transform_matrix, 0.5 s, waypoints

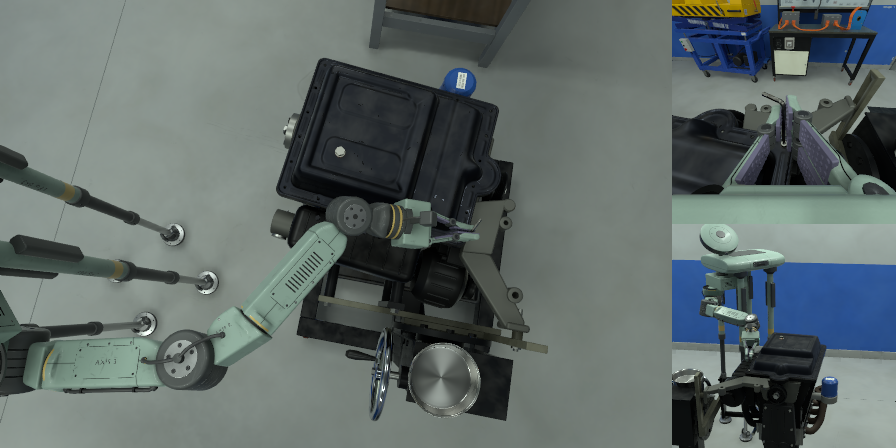R 509 834 1018, 59 73 -34, 78 -63 -1, 4. Camera 476 552 1885, -14 9 -99, 56 83 0
matrix: 0.217 0.777 0.591 0.509 0.256 -0.629 0.734 0.834 0.942 -0.008 -0.335 1.018; gripper: 0.004

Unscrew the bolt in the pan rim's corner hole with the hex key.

matrix: 0.256 0.652 0.714 0.507 0.217 -0.758 0.615 0.832 0.942 -0.003 -0.335 1.017; gripper: 0.000
